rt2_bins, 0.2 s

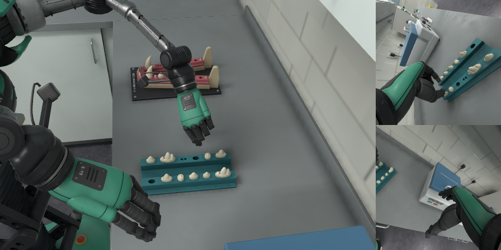R 426 -278 323, 0 0 -100, 100 0 0, 96, tips 15 -12 123, 21 106 124, 4 106 125, -13 107 122, -28 104 102. L 559 84 117, 34 5 -94, -14 99 0, 10, tips 15 -29 124, 15 -65 125, 7 -43 74, -10 -40 66, -21 -39 60. Camera 537 -549 800, -1 70 -71, 100 4 3

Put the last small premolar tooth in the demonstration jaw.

0 128 128 128 128 128 128 0 128 128 128 128 128 128 128 128 128 128 128 128 128 128 128 140 99 119 128 129 131 227 128 128 128 128 128 128 128 128 128 128 128 128 128 128 128
